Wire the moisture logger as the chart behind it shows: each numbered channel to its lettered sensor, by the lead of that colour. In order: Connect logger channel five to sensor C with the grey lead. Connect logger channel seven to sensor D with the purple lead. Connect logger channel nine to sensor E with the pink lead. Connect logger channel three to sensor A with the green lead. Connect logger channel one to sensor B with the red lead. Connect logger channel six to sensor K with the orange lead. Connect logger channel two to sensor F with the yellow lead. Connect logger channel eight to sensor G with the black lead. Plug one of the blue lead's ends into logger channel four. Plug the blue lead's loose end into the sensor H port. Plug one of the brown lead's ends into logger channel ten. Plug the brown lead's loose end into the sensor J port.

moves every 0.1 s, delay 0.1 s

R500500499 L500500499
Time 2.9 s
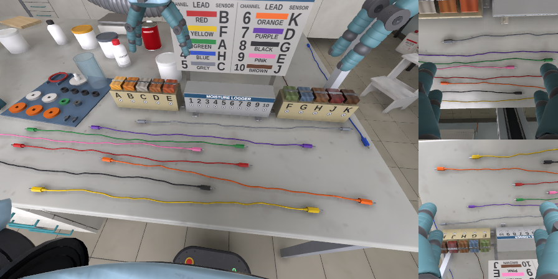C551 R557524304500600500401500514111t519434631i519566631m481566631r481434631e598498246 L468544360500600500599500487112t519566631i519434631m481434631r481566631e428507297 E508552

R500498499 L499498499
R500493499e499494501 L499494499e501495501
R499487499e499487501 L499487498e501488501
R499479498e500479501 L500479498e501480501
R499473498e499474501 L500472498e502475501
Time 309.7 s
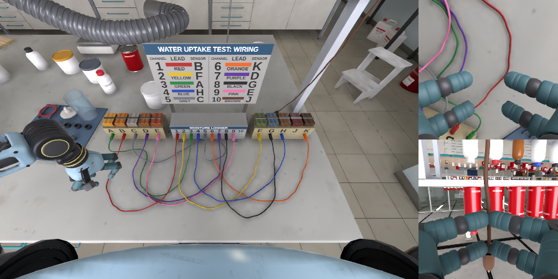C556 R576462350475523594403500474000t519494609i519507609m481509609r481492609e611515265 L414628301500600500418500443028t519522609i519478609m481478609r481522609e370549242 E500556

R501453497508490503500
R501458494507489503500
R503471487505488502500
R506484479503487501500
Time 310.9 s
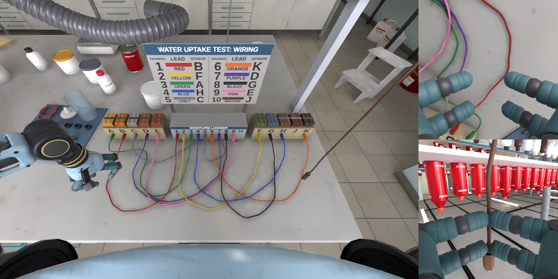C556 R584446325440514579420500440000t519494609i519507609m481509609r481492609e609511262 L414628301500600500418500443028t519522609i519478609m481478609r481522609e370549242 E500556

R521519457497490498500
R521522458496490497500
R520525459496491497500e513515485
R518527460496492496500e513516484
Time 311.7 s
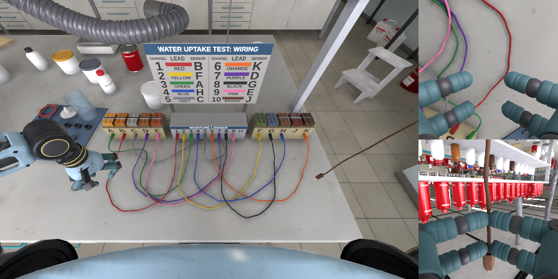C555 R596461300428522566433500426000t519494609i519507609m481509609r481492609e618521254 L413628301500600500418500443028t519522609i519478609m481478609r481522609e370549242 E500556

R509532469496495495500
R508531472496496495500
R506527477496496496500
R504521482497497497500
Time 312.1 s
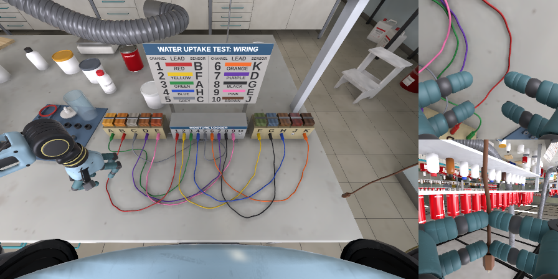C555 R599472290426528561437501423000t519494609i519507609m481509609r481492609e622530249 L413628301500600500418500443028t519522609i519478609m481478609r481522609e370549242 E500556

R501513488
hold
R499502497
R499501498499500499500
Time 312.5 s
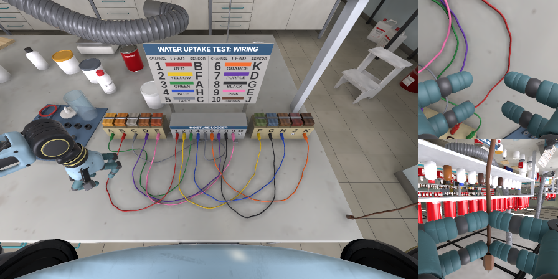C555 R600475287425530559438500422000t519494609i519507609m481509609r481492609e623533247 L413628301500600500418500443028t519522609i519478609m481478609r481522609e370549242 E500556

hold
hold
hold
hold
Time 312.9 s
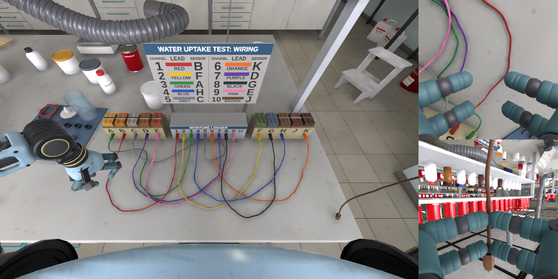C556 R600476287426531559438500422000t519494609i519507609m481509609r481492609e623532247 L413628301500600500418500443028t519522609i519478609m481478609r481522609e370549242 E500556

hold
R499499498
hold
hold
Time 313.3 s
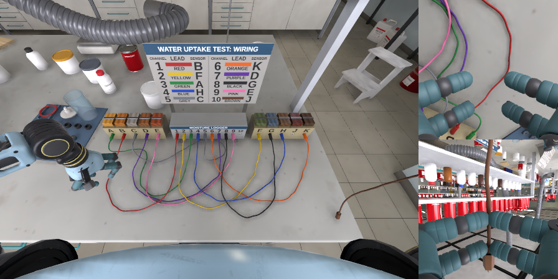C555 R600476287426531559438500422000t519494609i519507609m481509609r481492609e623532247 L413628301500600500418500443028t519522609i519478609m481478609r481522609e370549242 E500556

hold
R494501502
R488502507
R480505513
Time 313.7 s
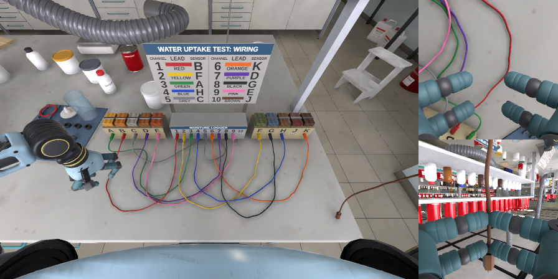C555 R598476288426531559438500422000t519494609i519507609m481509609r481492609e623533247 L413628301500600500418500443028t519522609i519478609m481478609r481522609e370549242 E500556

R473508518
R467512523
R462515526
R459518527
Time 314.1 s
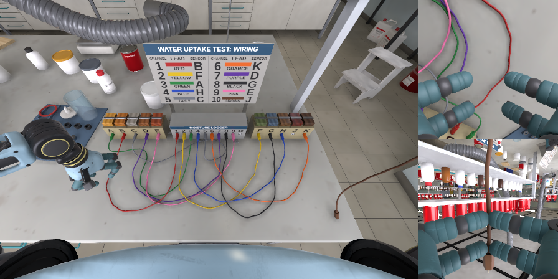C555 R591479294426531559438500422000t519494609i519507609m481509609r481492609e624535247 L413628301500600500418500443028t519522609i519478609m481478609r481522609e370549242 E500556

R457520527
R456523525
R455526523
R455529521499499499500
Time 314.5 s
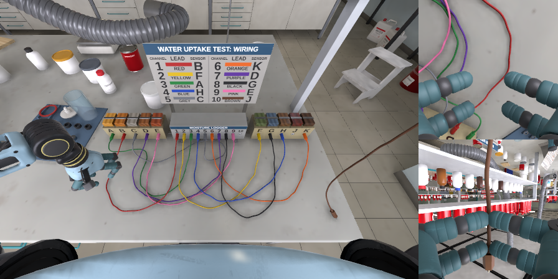C556 R577485303426531559438500422000t519494609i519507609m481509609r481492609e625539246 L413628301500600500418500443028t519522609i519478609m481478609r481522609e370549242 E500556

R455533519499499498500
R456536517498500497500
R456539516497500496500
R456542515496500495500
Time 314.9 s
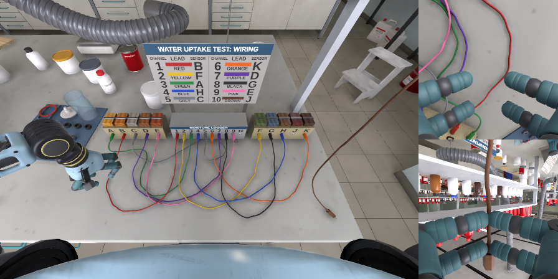C556 R563496310426534559438500422000t519494609i519507609m481509609r481492609e625542244 L414628301500600500418500443028t519522609i519478609m481478609r481522609e370549242 E500556

R456546514495500494500
R457548513494500493500
R457550512494500492500
R457551511494501492500
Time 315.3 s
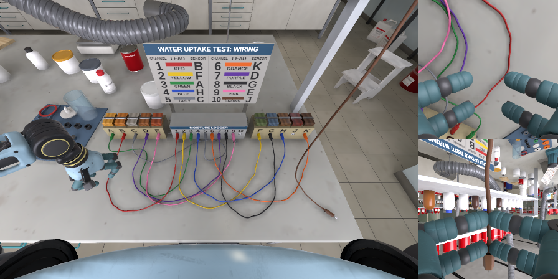C556 R549511315429542556438500422000t519494609i519507609m481509609r481492609e625543245 L414628301500600500418500443028t519522609i519478609m481478609r481522609e370549242 E500556

R457551510493503491500e496490519
R457552509492505490500e494485524
R458552508491508489500e491480530
R459553507490510489500e487478536
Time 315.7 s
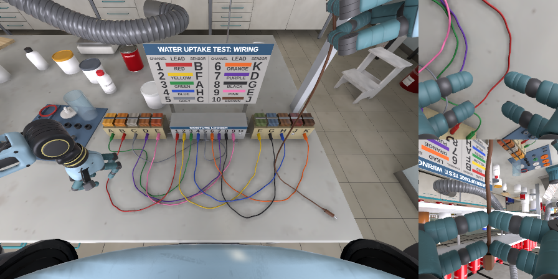C556 R535528318436553555435500424000t519494609i519507609m481509609r481492609e624540251 L414628301500600500418500443028t519522609i519478609m481478609r481522609e370549242 E500556

R461554506489511488500e482476542
R464556506488513488500e478475545
R469558505487514488500
R477561504487515488500
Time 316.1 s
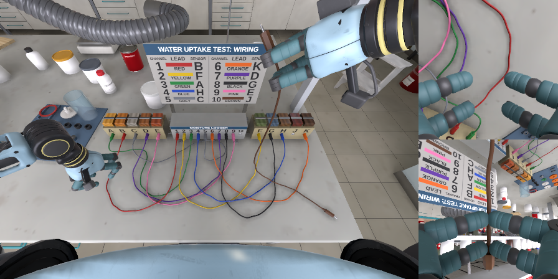C556 R522548321452570554425499434000t519494609i519507609m481508609r481492609e618531267 L414628301500600500418500443028t519522609i519478609m481478609r481522609e371549242 E500556

R485564503487515489500
R492565502486516490500
R497566502486516491500e476497532
R499565501486517491500
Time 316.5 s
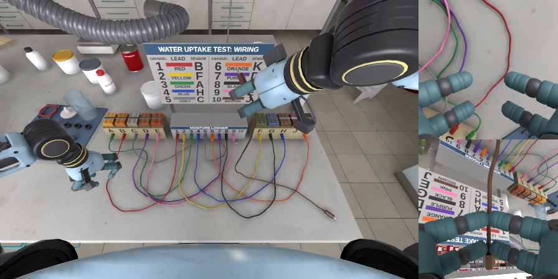C556 R519569322470582548415499447000t519494609i519507609m481508609r481492609e610529279 L414628301500600500418500443028t519522609i519478609m481478609r481522609e371549242 E500556

R500564500486517492500
R500564500486518493500
R500564500486518494500
R500565501486518495500e475517528
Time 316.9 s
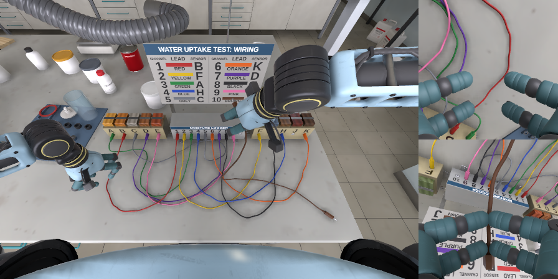C556 R519588323484590540407500463000t519494609i519507609m481508609r481492609e604530286 L414628301500600500418500443028t519522609i519478609m481478609r481522609e371549242 E500556

R501566501486517496500e476520525
R504566502486517497500e477524522
R508565503486516497500e484526517
R516561504486515498500
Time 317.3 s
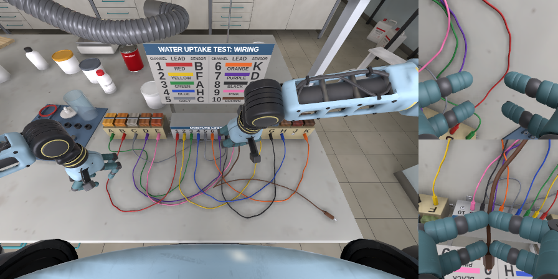C556 R519609323495596527402500481000t519494609i519507609m481508609r481492609e596536294 L414628301500600500418500443028t519522609i519478609m481478609r481522609e371549242 E500556

R524558505486514499500
R528554507488512499500
R529551508491509500500
R523549511494506500500
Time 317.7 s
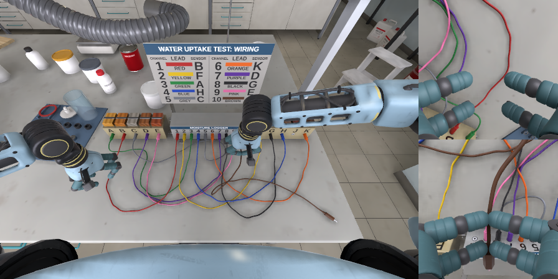C556 R526628325500599512400500496000t519494609i519507609m481508609r481492609e594545297 L414628301500600500418500443028t519522609i519478609m481478609r481522609e371549242 E500556

R516547514
R510544518e489520506
R506540521
R504534523
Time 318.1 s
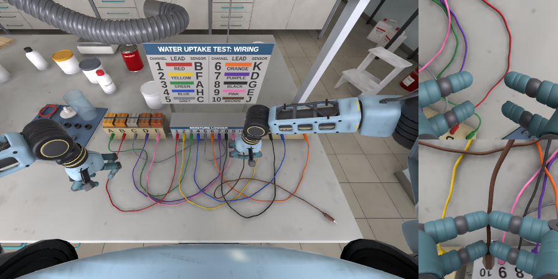C556 R531643330500600508400500500000t519494609i519507609m481508609r481492609e594553297 L414628301500600500418500443028t519522609i519478609m481478609r481522609e371549242 E500556

R504530522
R503523519
R502517514
R501510509
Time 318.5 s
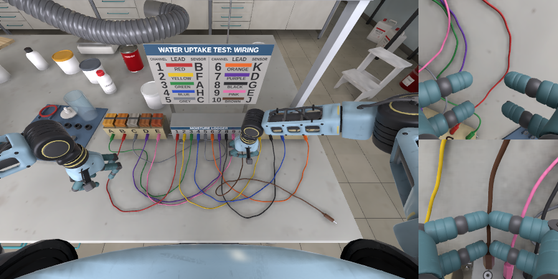C556 R532653337500600508400500500000t519494609i519507609m481508609r481492609e589559299 L414628301500600500418500443028t519522609i519478609m481478609r481522609e371549242 E500556

hold
hold
hold
hold
hold
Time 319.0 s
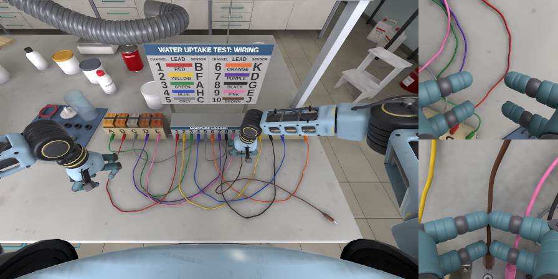C556 R532655339500600509400500500000t519494609i519507609m481508609r481492609e588560300 L414628301500600500418500443028t519522609i519478609m481478609r481522609e371549242 E500556

hold
R502500499
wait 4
R501499501
R501499503500501500500
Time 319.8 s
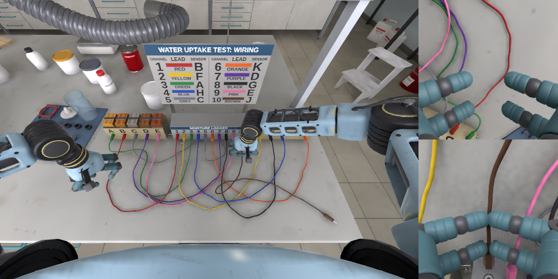C556 R532655339500600509400500500000t519494609i519507609m481508609r481492609e588560300 L414628301500600500418500443028t519522609i519478609m481478609r481522609e371549242 E500556

R501498505
R501498506
R501498506
R501498507
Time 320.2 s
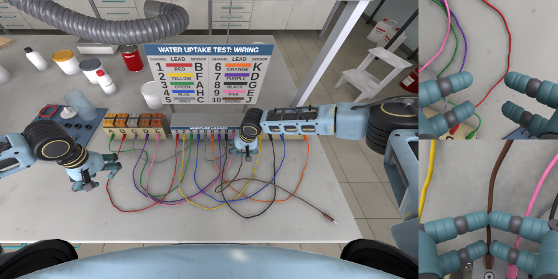C556 R532655340500600508400500501000t519494609i519507609m481508609r481492609e587561300 L414628301500600500418500443028t519522609i519478609m481478609r481522609e371549242 E500556

R501499507
R501499507
R501499506
R501499506
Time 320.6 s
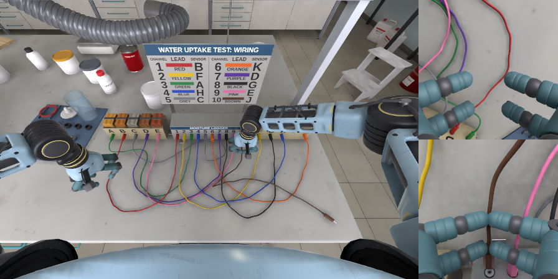C556 R532655343500600508400500501000t519494609i519507609m481508609r481492609e586561300 L414628301500600500418500443028t519522609i519478609m481478609r481522609e371549242 E500556

R501500506
R501500506
R501500507
R501500508
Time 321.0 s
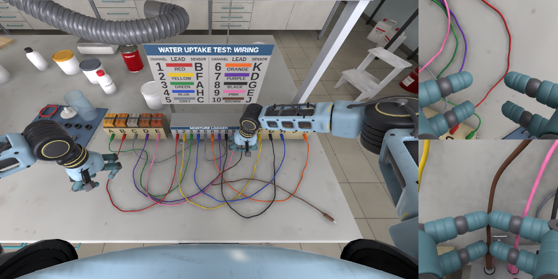C556 R532655345500600508400500501000t519494609i519507609m481508609r481492609e586561301 L414628301500600500418500443028t519522609i519478609m481478609r481522609e371549242 E500556

R501500509500501500500
R501500509
R501499510
R502499511
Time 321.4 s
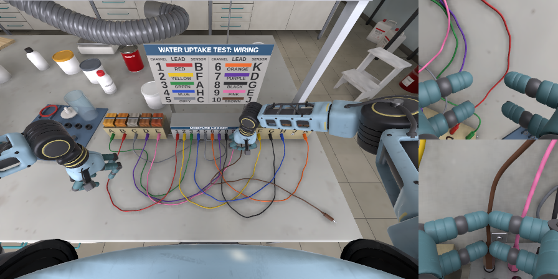C555 R532655347500600508400500501000t519494609i519507609m481508609r481492609e584562302 L414628301500600500418500443028t519522609i519478609m481478609r481522609e371549243 E500556

hold
hold
hold
hold
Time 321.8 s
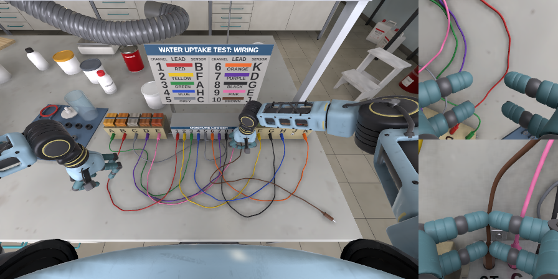C555 R532655349500600509400500501000t519494609i519507609m481508609r481492609e584562303 L414628301500600500418500443028t519522609i519478609m481478609r481522609e371550243 E500556

hold
R502500503
R501499500499500500500
R501499499t500500499i500498498m500499498r500502498
Rt500495499i500504499m500503499r500497499
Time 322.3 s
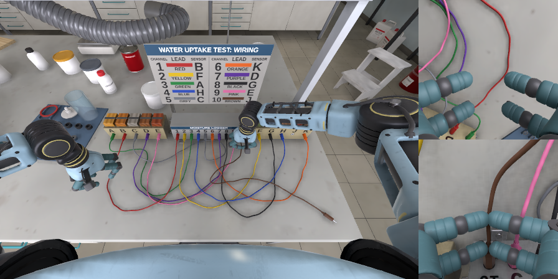C555 R532655348501600509400500501000t519494609i519507609m481508609r481492609e584562302 L414628301500600500418500443028t519522609i519478609m481478609r481522609e371550243 E500556

Rt500492500i500507500m500506500r500494500
Rt500492500i500508500m500506500r500493500
Rm500506501r500494501
Rt500498500i500503500r500497500
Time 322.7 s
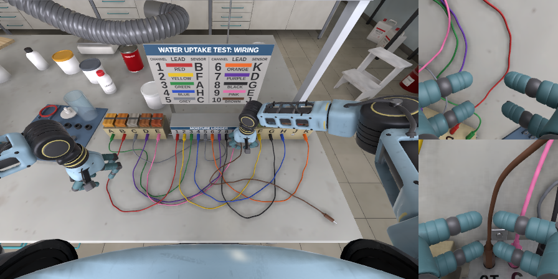C556 R532655347501600508400500501011t519486609i519513609m481513609r481486609e584562301 L414628301500600500418500443028t519522609i519478609m481478609r481522609e371549242 E500556

Rr500499500
R501498498
R501492496499500500500e501493501
R501484493m500499500
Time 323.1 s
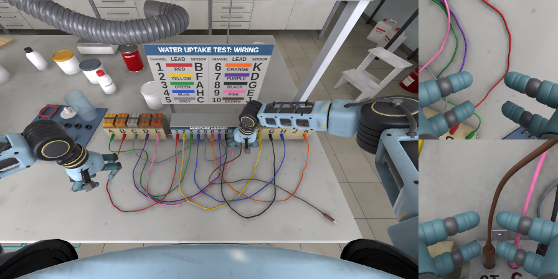C556 R532654347500600508400500501014t519485609i519515609m481516609r481484609e584562301 L414628301500600500418500443028t519522609i519478609m481478609r481522609e371549242 E500556

R501476483498501500500
R502471473498502500500t500494500i500506500m500505500r500494500
R506473466498508500500t500493500i500507500m500507500r500493500
R511478464498513500500
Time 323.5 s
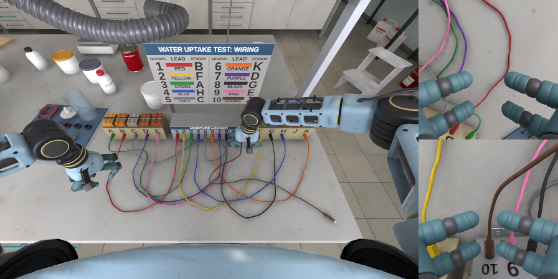C556 R532647342501600506400500503019t519482609i519517609m481517609r481482609e588557300 L414628301500600500418500443028t519522609i519478609m481478609r481522609e371549241 E500556

R515487468498519501500i500504500
R518493473498522501500
R519498477498523501500e518496488
R519500479498523501500
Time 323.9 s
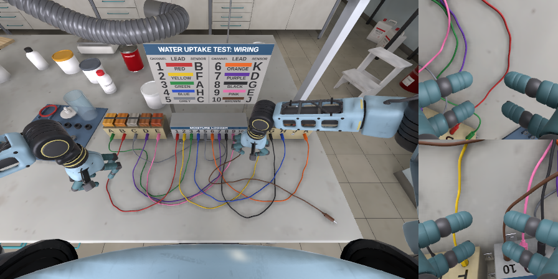C556 R537642332501600505403500526028t519478609i519522609m481522609r481478609e597554295 L414628301500600500418500443028t519522609i519478609m481478609r481522609e371549242 E500556

R519500480498523500500
R519500480498524501500
R519500480498524501500
R519500480498524501500
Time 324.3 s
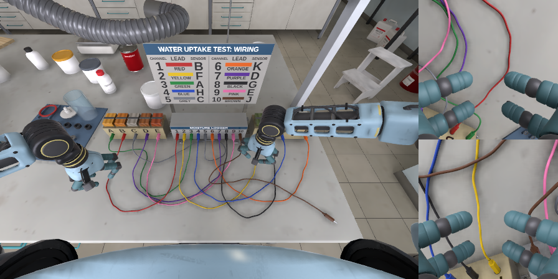C556 R543642326501600503412500547028t519478609i519523609m481523609r481478609e601553292 L414628301500600500418500443028t519522609i519478609m481478609r481522609e371549242 E500556

R519500480498523501500
R519501481498523501500
R519501481499523501500
R520501482499524500500
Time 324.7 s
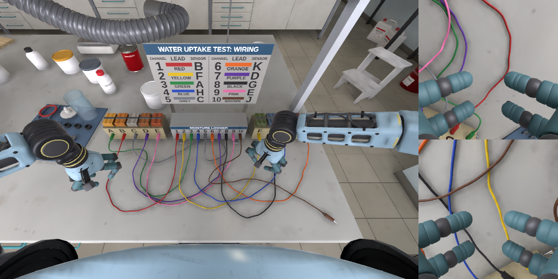C556 R548642320500600501427500568028t519478609i519523609m481523609r481478609e607553286 L414628301500600500418500443028t519522609i519478609m481478609r481522609e371549242 E500556

R520500482499524500500e516497481
R520500482500523500500
R520500482500523500500
R520501482500523500500
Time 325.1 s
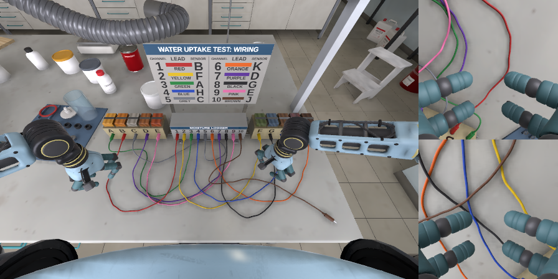C556 R555643315500600500447500585028t519478609i519523609m481523609r481478609e613553280 L414628301500600500418500443028t519522609i519478609m481478609r481522609e371549242 E500556

R520501482500524500500
R521501482500524500500
R521500483500524500500
R521500482500523500500
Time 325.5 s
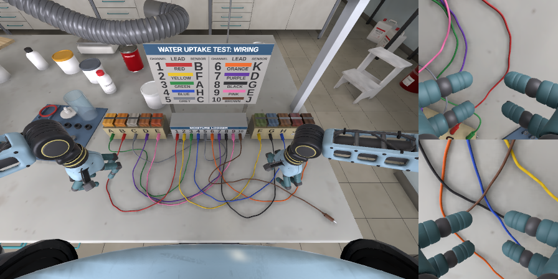C556 R561643310500600501471500596028t519478609i519523609m481523609r481478609e617554272 L414628301500600500418500443028t519522609i519478609m481478609r481522609e371549242 E500556

R521500483500523500500
R522501482500523500500
R522501483499523500500
R522501483500523500500
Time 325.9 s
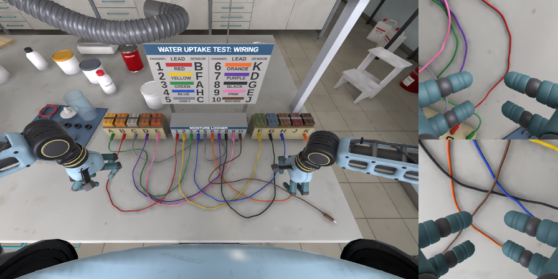C556 R568643304500600501497499600028t519478609i519523609m481523609r481478609e622554263 L414628301500600500418500443028t519522609i519478609m481478609r481522609e370549242 E500556

R522500483500524500500
R522500482500524500500
R523501482500524500500
R523501482500523500500
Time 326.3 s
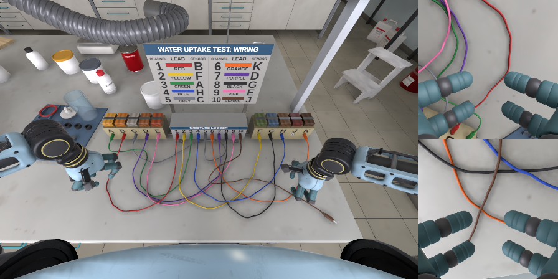C556 R575643299500600500523500597028t519478609i519523609m481523609r481478609e624554253 L414628301500600500418500443028t519522609i519478609m481478609r481522609e370549242 E500556

R523501482500523500500
R523500482500523500500
R524501482499523500500
R526503480499523499500e499500466
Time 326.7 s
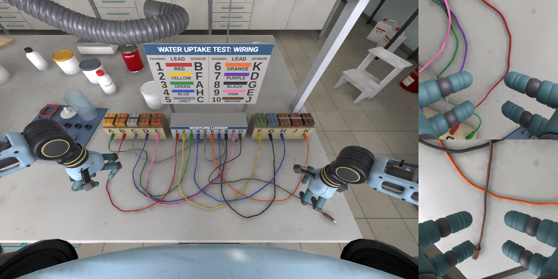C556 R582644294500600501547500588028t519478609i519523609m481523609r481478609e626553242 L414628301500600500418500443028t519522609i519478609m481478609r481522609e370549242 E500556

R529510477499520499500e498501466
R531518474500515499500e498497470
R528521475500509500500
R522519479
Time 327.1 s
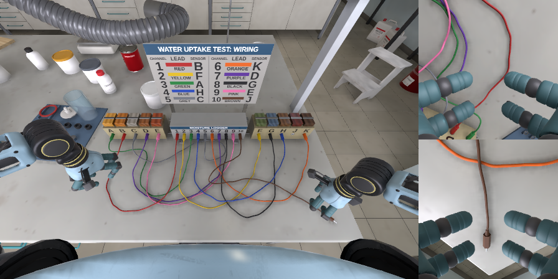C555 R592647287500600500564500577028t519478609i519523609m481523609r481478609e625553232 L414628301500600500418500443028t519522609i519478609m481478609r481522609e370549242 E500556

R513512487
R507506493
hold
hold
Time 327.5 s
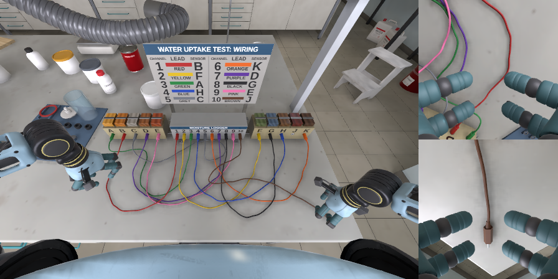C555 R596651283500600500566500575028t519478609i519523609m481523609r481478609e625552228 L413628301500600500418500443028t519522609i519478609m481478609r481522609e370549242 E500556

hold
hold
hold
R499500499
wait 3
R499507500t500505500i500495500m500495500r500505500
R499514500
R499522500t500505500i500495500m500495500r500505500
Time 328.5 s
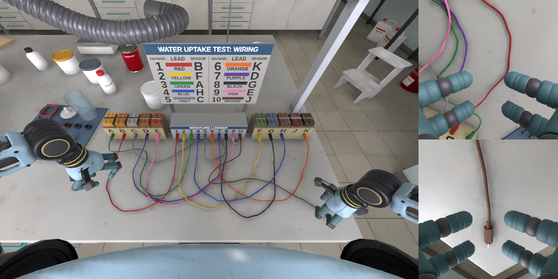C555 R596652283500600500566500575027t519478609i519522609m481522609r481478609e625552228 L414628301500600500418500443028t519522609i519478609m481478609r481522609e370549242 E500556

R500524500
R500523500t500502499i500497498m500497498r500503498
R499520499t500502500i500497500m500497500r500502500
R500515499t500502499i500497498m500497498r500503498
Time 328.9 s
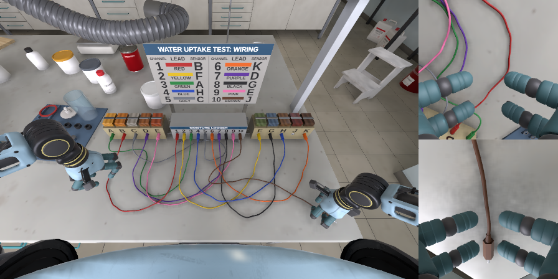C556 R596659283500600500566500575017t519483609i519517609m481517609r481483609e626553235 L414628301500600500418500443028t519522609i519478609m481478609r481522609e370549242 E500556

R499511498t500500501i500500501m500501501r500500501
R500507498t500502499i500497499m500497499r500503499
Rt500500501i500500501m500500501r500500501
R500503499t500504501i500496501m500496501r500504501
